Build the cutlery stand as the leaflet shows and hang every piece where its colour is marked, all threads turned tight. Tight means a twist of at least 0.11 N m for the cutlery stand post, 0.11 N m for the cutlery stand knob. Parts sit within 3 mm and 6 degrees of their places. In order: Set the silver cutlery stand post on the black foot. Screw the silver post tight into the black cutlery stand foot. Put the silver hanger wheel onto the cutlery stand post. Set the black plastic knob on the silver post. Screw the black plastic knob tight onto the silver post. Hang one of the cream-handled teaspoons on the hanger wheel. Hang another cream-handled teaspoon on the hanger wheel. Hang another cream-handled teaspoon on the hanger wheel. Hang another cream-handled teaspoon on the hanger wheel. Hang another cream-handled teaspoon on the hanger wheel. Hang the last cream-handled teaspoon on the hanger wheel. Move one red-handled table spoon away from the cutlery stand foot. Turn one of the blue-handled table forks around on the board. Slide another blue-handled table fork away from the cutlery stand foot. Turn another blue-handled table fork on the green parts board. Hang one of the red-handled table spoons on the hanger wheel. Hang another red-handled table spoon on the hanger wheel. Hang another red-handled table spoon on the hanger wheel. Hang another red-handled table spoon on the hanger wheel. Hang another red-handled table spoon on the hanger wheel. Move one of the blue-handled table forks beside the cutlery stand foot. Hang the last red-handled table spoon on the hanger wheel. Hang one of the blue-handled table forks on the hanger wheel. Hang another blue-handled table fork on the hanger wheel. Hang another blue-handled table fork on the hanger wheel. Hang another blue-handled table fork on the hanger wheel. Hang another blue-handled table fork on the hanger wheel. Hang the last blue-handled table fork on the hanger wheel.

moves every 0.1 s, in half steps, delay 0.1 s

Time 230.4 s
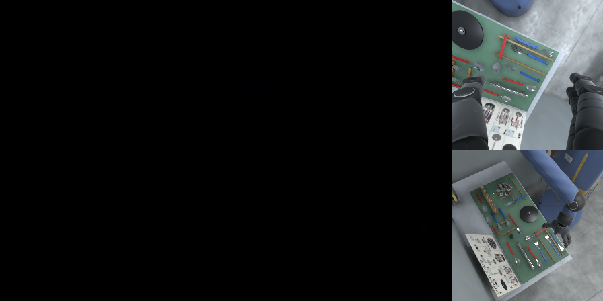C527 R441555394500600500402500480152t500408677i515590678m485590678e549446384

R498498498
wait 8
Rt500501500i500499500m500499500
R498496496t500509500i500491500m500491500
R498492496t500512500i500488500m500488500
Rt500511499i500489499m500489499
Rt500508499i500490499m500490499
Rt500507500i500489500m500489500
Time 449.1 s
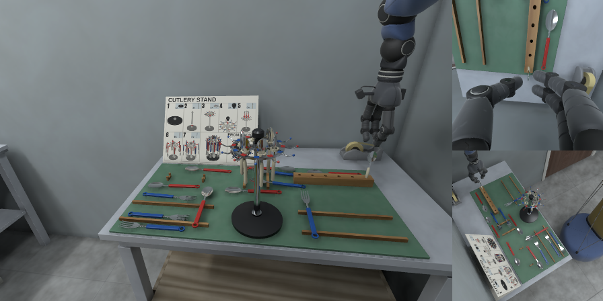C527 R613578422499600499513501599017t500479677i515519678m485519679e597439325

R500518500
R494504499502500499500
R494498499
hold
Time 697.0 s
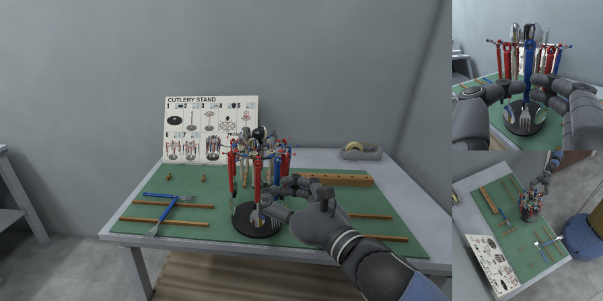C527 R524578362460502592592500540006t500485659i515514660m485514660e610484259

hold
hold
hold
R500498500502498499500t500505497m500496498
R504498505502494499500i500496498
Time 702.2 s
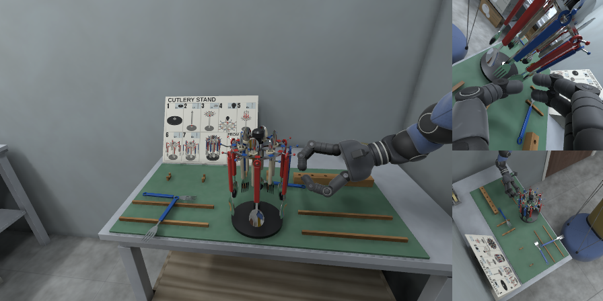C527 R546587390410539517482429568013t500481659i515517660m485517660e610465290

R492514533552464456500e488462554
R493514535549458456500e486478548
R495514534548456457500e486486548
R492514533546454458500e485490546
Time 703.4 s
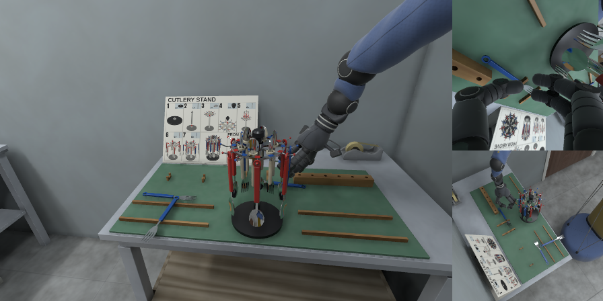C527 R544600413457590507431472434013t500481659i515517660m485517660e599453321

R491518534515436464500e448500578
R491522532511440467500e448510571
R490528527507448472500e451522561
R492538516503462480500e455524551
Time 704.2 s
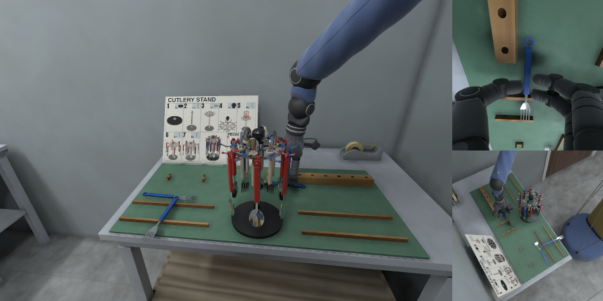C527 R543614423487599502485500401013t500481659i515517660m485517660e583457343

hold
hold
R497498500
hold
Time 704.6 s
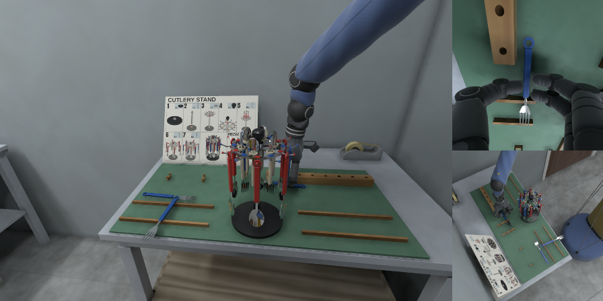C527 R543616423488599502485500401013t500481659i515517660m485517660e583458343

R499500498
R499502498
R499504498
R499504498
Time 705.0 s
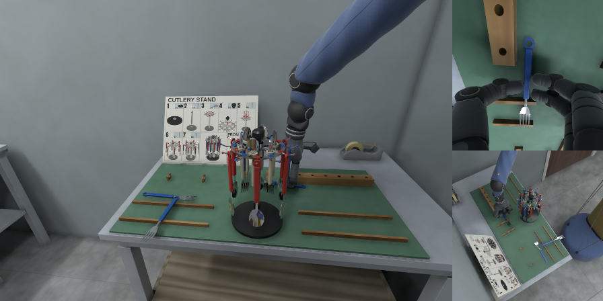C527 R543617423488599502485500401013t500481659i515517660m485517660e582458343

R499504498
R497506500
R497506500
R496504498
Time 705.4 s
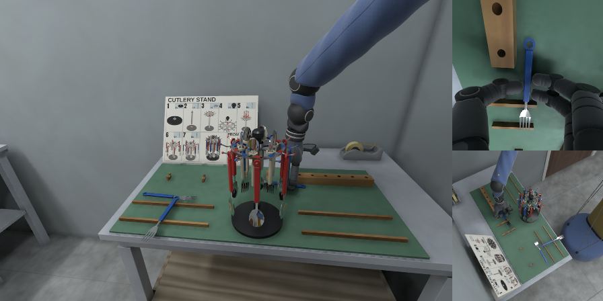C527 R543619423488599502485500401013t500481659i515517660m485517660e582459344

hold
R499496498
Rt500501500i500499500m500499500
Rt500505500i500495500m500495500
hold
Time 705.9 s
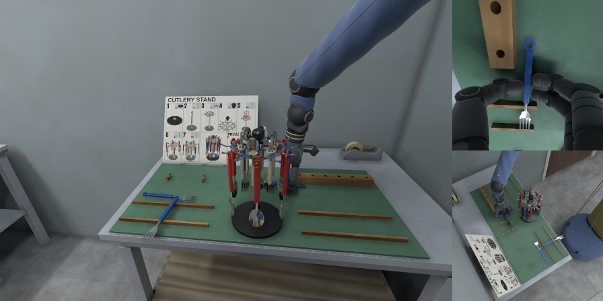C527 R543619423488599502485500401012t500482659i515517660m485517660e582460344

Rt500505500i500495500m500495500
Rt500500499i500500499m500499499
Rt500502497i500498498m500498498
hold
Rt500503498i500497499m500498499
hold
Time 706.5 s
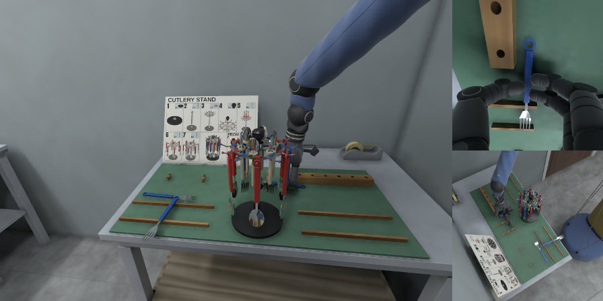C527 R543619423488599502485500401006t500485658i515513660m485514659e582460344

Ri500498500
Rt500503499m500498499
R499496498
R498490497t500504499i500497499m500497499
R496486498t500504498m500496499
R497484500t500505498i500496498
R499484498i500495498
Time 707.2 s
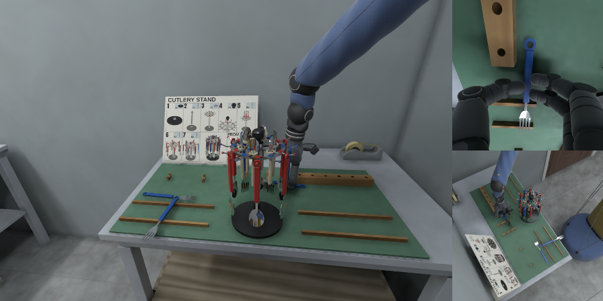C527 R543617423488599502485500401006t500485658i515513660m485513660e582459343

R499486498m500496498
R499486498t500506497m500495498
R499486498
R499484498
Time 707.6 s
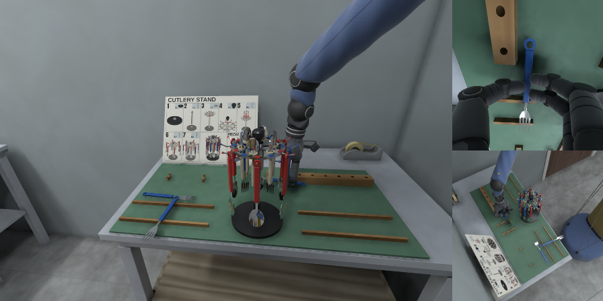C527 R543615423488599502485500401006t500485659i515513660m485513660e583458343

R499484498
R499484498
R498486497
R499484498
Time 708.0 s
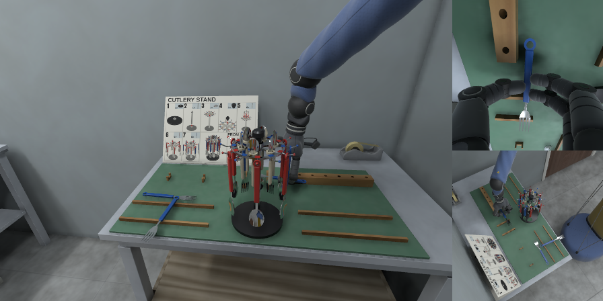C527 R543612423488599502485500401006t500485659i515513660m485513660e584456342

R497484500
R497486500
R498486497
R499486498
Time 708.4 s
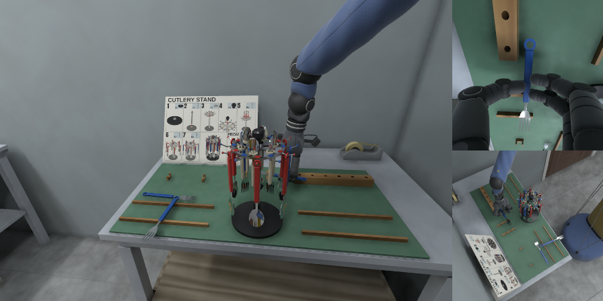C527 R543610423488599502485500401006t500485659i515513660m485513660e584455342

R499486498
R496488498e495492506
Re493498510
hold
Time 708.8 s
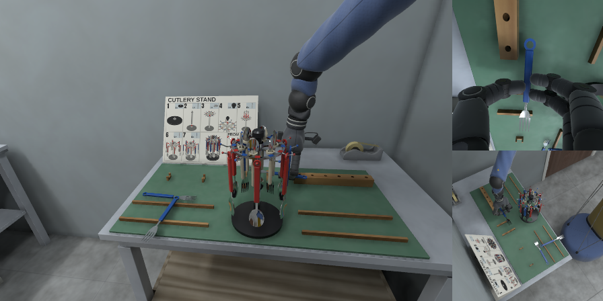C527 R543608423488599502485500401006t500485659i515513660m485513660e585453341

hold
R499496498
R500494497501504502500
R504488492505512504500
R510482483510524507500
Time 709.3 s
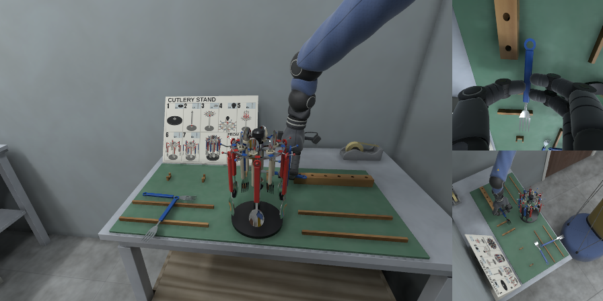C527 R543608423487599502484500401006t500485659i515513660m485513660e585453341

R518476474516540515500
R523470468521552522500
R525466464523556525500
R524464462521560529500e566516364
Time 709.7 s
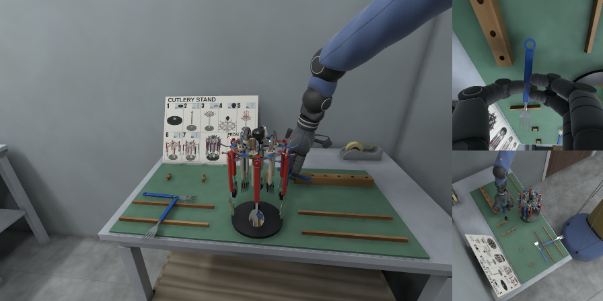C527 R547603419480597517457508410006t500485659i515513660m485513660e598454322

R525464459521562535500e556514367
R525464457520562540500
R523466453518560544500
R522468449516558548500
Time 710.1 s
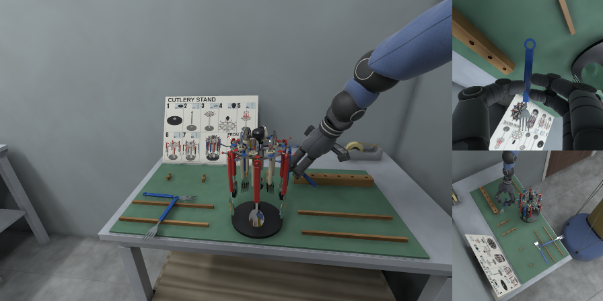C527 R552596411472587542421504439005t500485659i515513660m485513660e610456293

R521468447515556551500
R518468447512556553500
R515470446508552558500
R511470444508550561500
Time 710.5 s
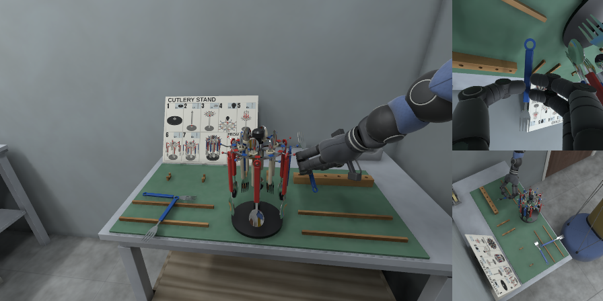C527 R557589401467571562406475477005t500485659i515513660m485513660e615458268

R508472440506546562500
R504472438504542566500
R501476437503540568500
R496478438501538569500
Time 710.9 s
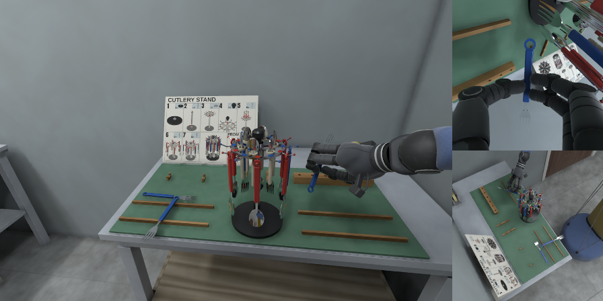C527 R559583389462552577424435507005t500485659i515513660m485513660e616456253

R491480437498534571500
R487482435496530572500e499510488
R481486437495526571500e498516504
R474488437493524575500e498522507
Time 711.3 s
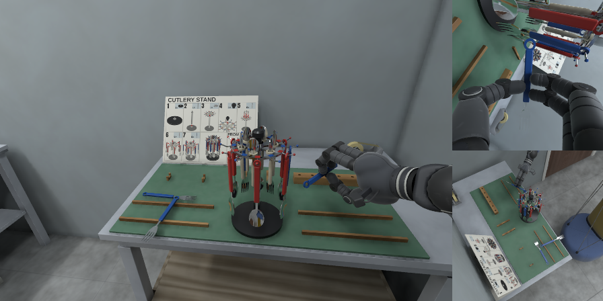C527 R558578376461535585470408524005t500485659i515513660m485513660e616457246

R468490439492522573500
R464496437490520574500
R460500443489516576500
R455504446487514577500
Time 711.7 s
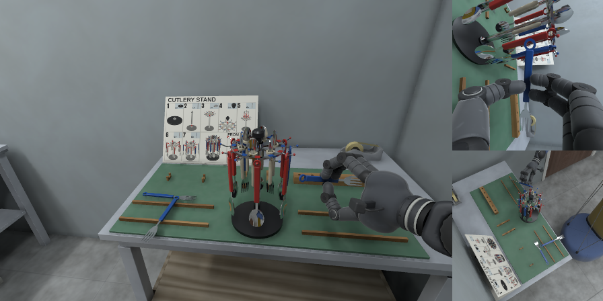C527 R552576364461520590527409532005t500485659i515513660m485513660e616461247

R449506451486512575500
R447510455483510575500
R442516458480508574500e486560525
R441520467481508571500e486560528
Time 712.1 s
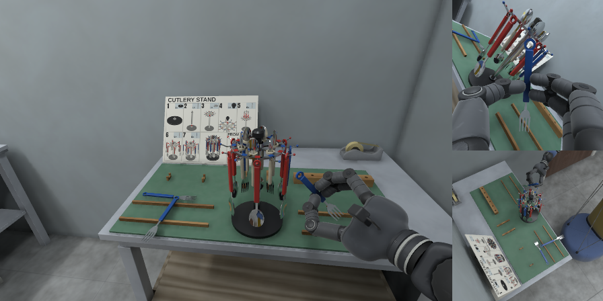C527 R542577353462509592573442536005t500485659i515513660m485513660e614470249

R444518482482506566500e483560525
R449514495483504555500e485548521
R457506512490502537500
R468498524495500521500
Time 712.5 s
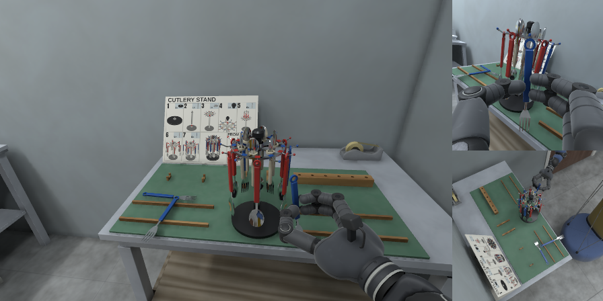C527 R531581349463504593592490538005t500485659i515513660m485513660e611482254

R477494527497500510500
R487492520
hold
R497496500
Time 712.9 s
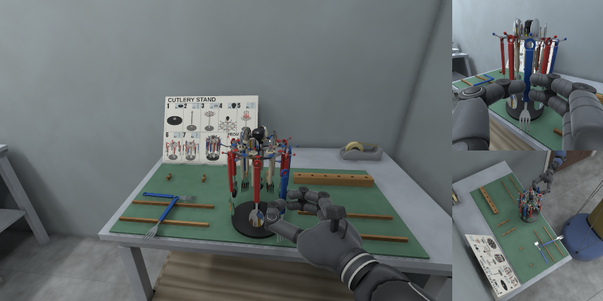C527 R526581354463503593593500537005t500485659i515513660m485513660e610485257

hold
hold
R497488502
R496480508499500498500
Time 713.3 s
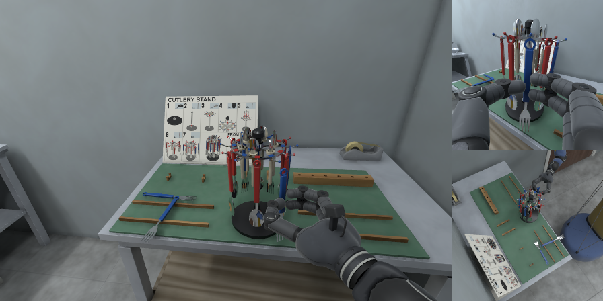C527 R526581355462503593593500538005t500485659i515513660m485513660e610485257

R494478512
R494482515
R492486516
R491494519
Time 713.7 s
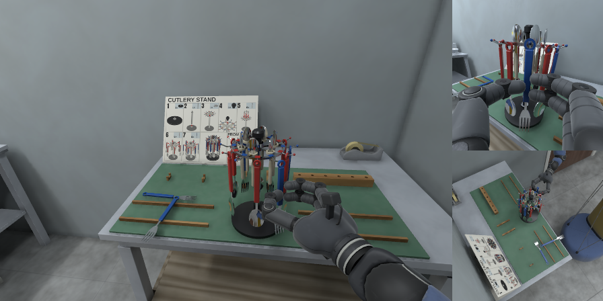C527 R525577358463504593593500537005t500485659i515513660m485513660e611482257

R489500518
R490502517
R492502513
R493504508
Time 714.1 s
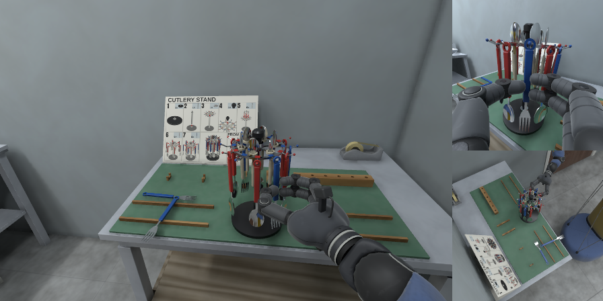C527 R524577362462503593593500538005t500485659i515513660m485513660e610484259

hold
R497498500
hold
hold
R500498500502496499500
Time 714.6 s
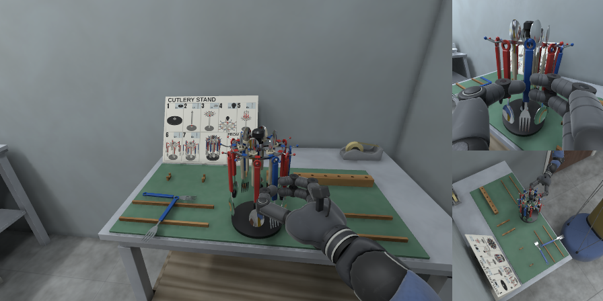C527 R523578363463504593593500538005t500485659i515513660m485513660e610484260

R504500499503492500500t500505496i500497498m500497498
R510500503503486500500t500505497e505484506
R513498508501478502500i500497499m500497499
R520496513500468500500t500504497
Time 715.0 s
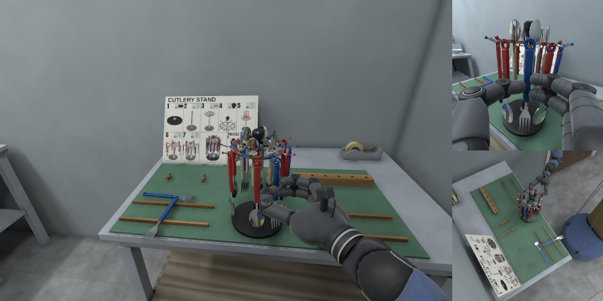C527 R524579363457502590590499543006t500485659i515513660m485513660e610483260

R525496517500462500500m500497499
R525496521500458500500
R525496527499452498500
R525496531499450498500
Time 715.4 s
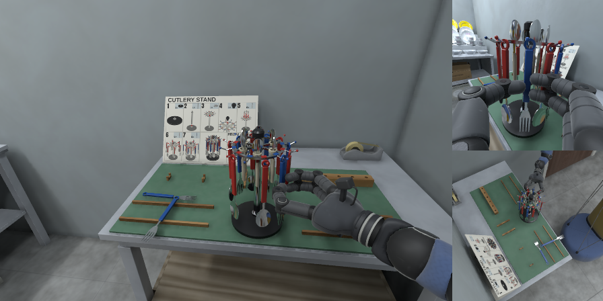C527 R528579366435501576576499565006t500485659i515513661m485513661e612477261

R524496532499448498500e495498554
R519496536499448498500e488512568
R516496538499450498500e484520569
R511496534499454498500e481528559
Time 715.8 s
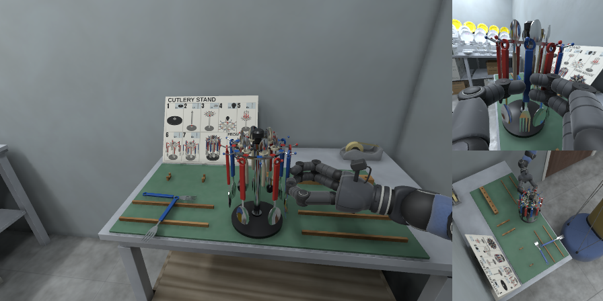C527 R533579373412502547547499588006t500485659i515513661m485513661e612475271

R505494531500460500500e480530554
R501494524500466500500e481528551
R500496520499472498500e481522549
R499496516499480498500e486514538
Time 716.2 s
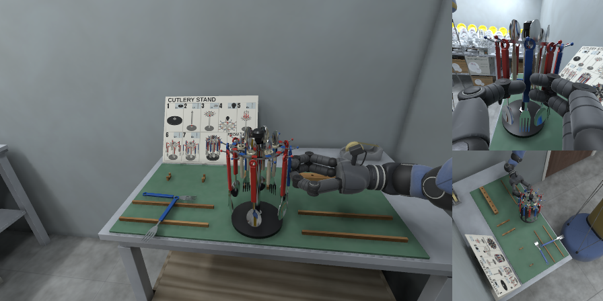C527 R535579379402502519519499598006t500485659i515513661m485513661e608480283

R497496510500488500500
R495498496500500500500t500503498
R496500488500510497500
R497498490502510499500
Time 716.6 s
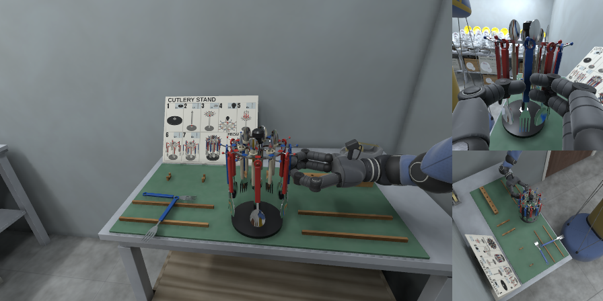C527 R536579380401502510510500599006t500485659i515513661m485513661e607481287

R496496495500504500500
R497496500
hold
hold
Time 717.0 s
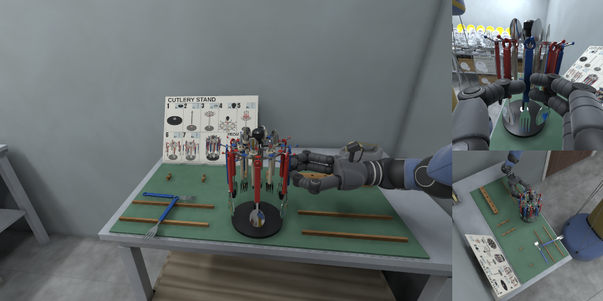C527 R535579380401502514514500599006t500485659i515513661m485513661e608480285

R497500500500498500500
R498500501500496500500
R497498502500496500500
R497498500t500502499i500498499m500498499
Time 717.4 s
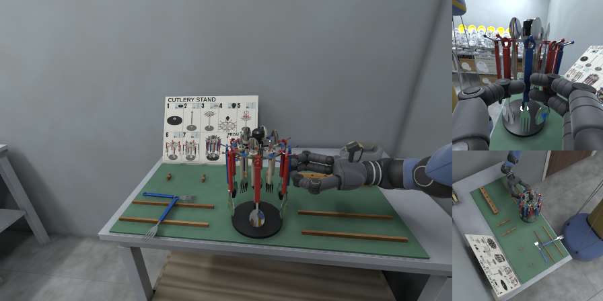C527 R536579380401502513513500599006t500485659i515513661m485513661e607481286

Rt500501500i500499500m500499500
Rt500499500i500501500m500501500
Rt500498500i500503500m500503500
Rt500496500i500504500m500504500
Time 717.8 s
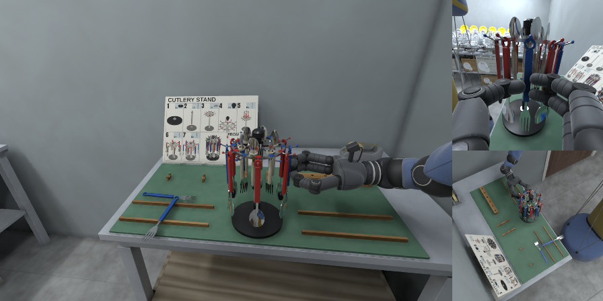C527 R536580380401502512512500599006t500485659i515513661m485513661e607481286

Rt500497500
hold
hold
hold
Ri500500499m500500499
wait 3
R508496497
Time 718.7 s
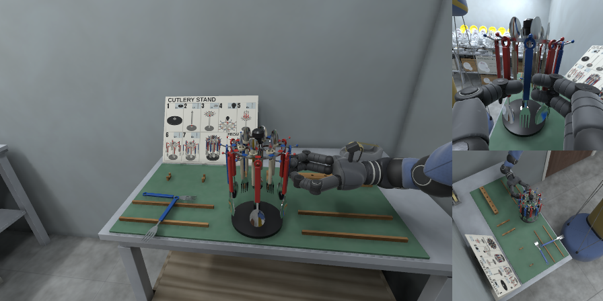C527 R536580380401502512512500599013t500481659i515517660m485517660e607481286

R522496496
R538492501508500497500
R547488510515498494500
R544482529529496486500
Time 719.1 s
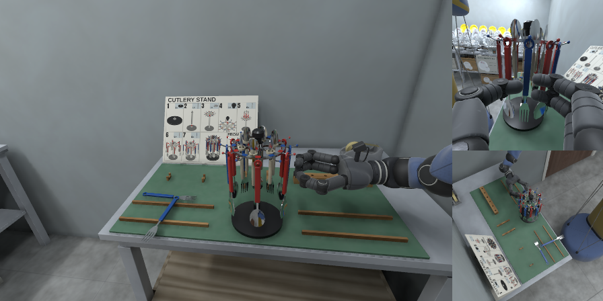C527 R541579380401503512512497599013t500481659i515517660m485517660e607481285

R536478548545496479500e501468534
R518474561552494476500e498460544
R505478561553492474500e494460549
R494480566554488472500e492458556
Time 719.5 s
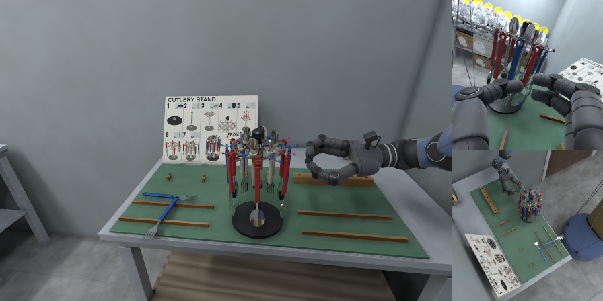C527 R549576390401512512507467594013t500481659i515517660m485517660e607474292

R488480574562486469500e488456561
R477484577565482467500e480452574
R466488578565478467500
R457490577565476467500e471450581
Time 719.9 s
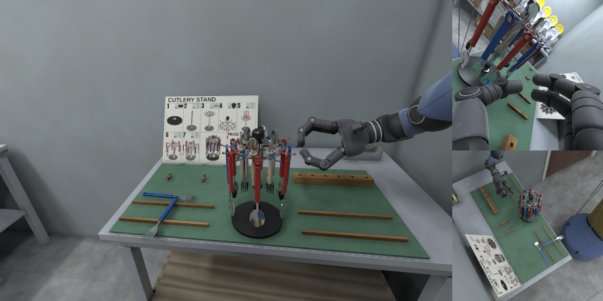C527 R547573405404528511488430570013t500481659i515517660m485517660e605463304

R450494570564474465500e473460567
R441496561562470466500e473470557
R433500554561466468500e470480557
R427504549561464468500e470488554
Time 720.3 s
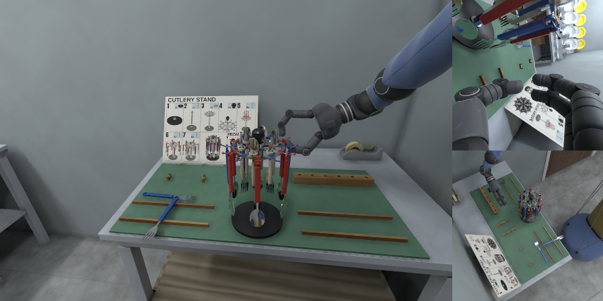C527 R537573421411545510459412525013t500481659i515517660m485517660e600454319

R425504543558462467500e472492546
R421506534555458467500e470494550
R416510525553454468500e465490553
R411510518553452468500e465488553
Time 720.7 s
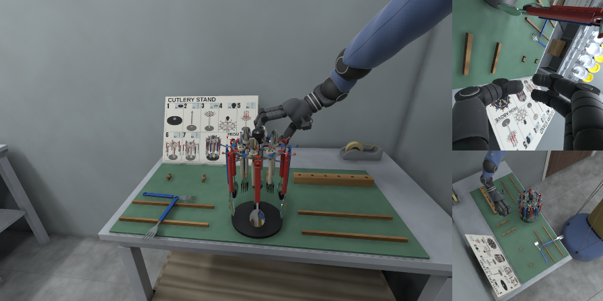C527 R521576431421560509440425473013t500481659i515517660m485517660e594451329

R411512514552450469500e460484554
R412514505549448469500e460490554
R412516495545446469500e460494550
R414516489541444472500e459496545
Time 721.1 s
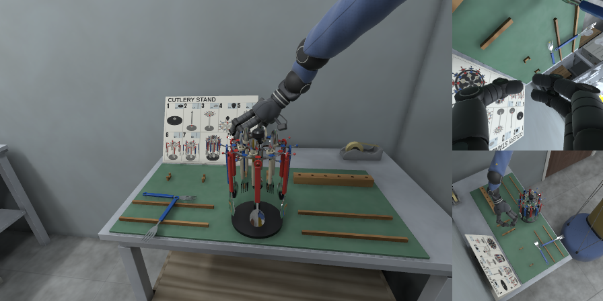C527 R502580435433574507446458427013t500481659i515517660m485517660e587447340

R413518483540442470500e454494552
R415520479537440470500e449496552
R417520472534438472500e448500554
R420522462530436473500e447502549
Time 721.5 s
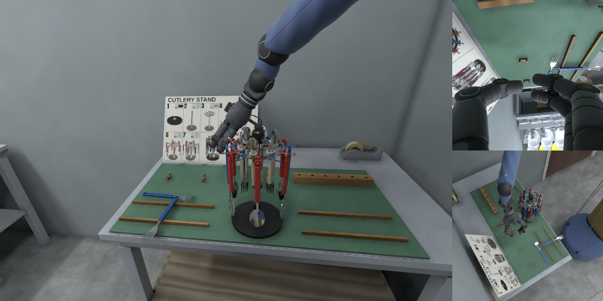C527 R485585432448585506479493403013t500481659i515517660m485517660e577446350

R422524456529436471500
R425524453527434473500e434496556
R430526450523434473500e434504552
R434528444518432474500e424508556
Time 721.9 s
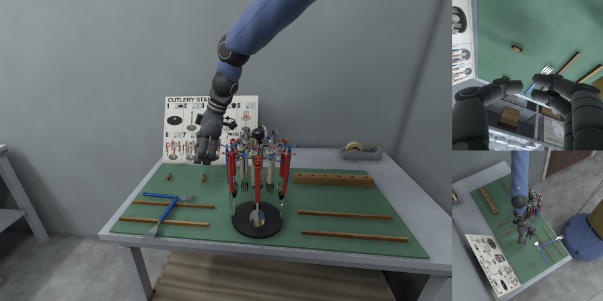C527 R469591423464593504528515405013t500481659i515517660m485517660e565444361

R439530441515430474500e430530547
R444532434513430473500e440544537
R448530434511430474500e425526543
R451534434507432475500e421534541
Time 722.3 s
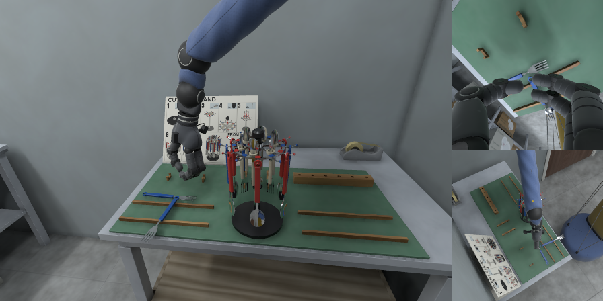C527 R456598411481598502575515435013t500481659i515517660m485517660e551449371

R457536442503438478500e420538537
R466544451501450482500
R475544466500466487500
R485540479501480492500
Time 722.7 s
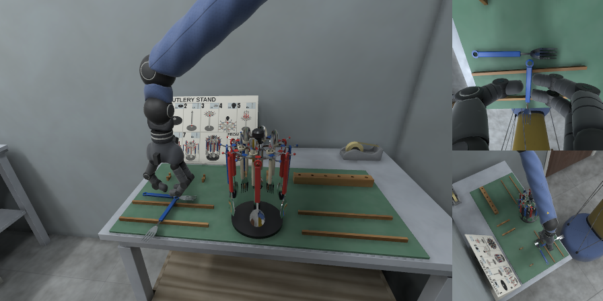C527 R448607398497600500597503476013t500481659i515517660m485517660e535455379

R494532489
R498518497
R499506498
hold
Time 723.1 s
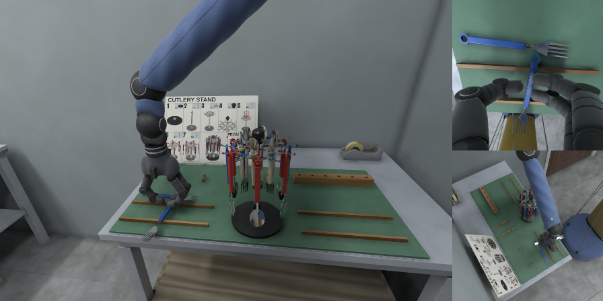C527 R446614396500600500599500485013t500481659i515517660m485517660e529460381

hold
hold
R498492487500508500500
R499488476500514500500
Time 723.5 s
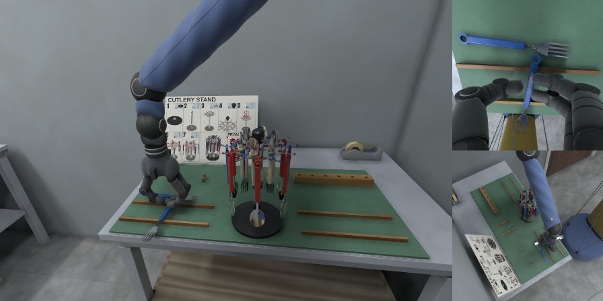C527 R446614395500600500599500484013t500481659i515517660m485517660e528460381

R499494471500516500500
R498502474500514500500
R498504484
hold
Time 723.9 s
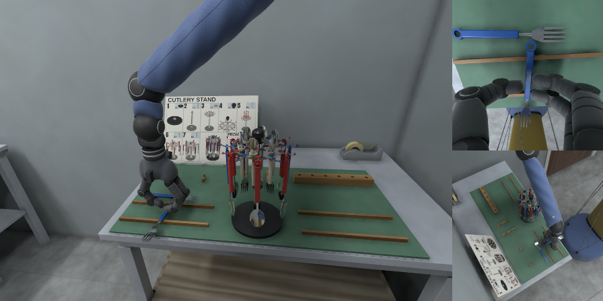C527 R446614390500600500597500474013t500481659i515517660m485517660e531462380

hold
hold
R499500498
R499502498
R499504498
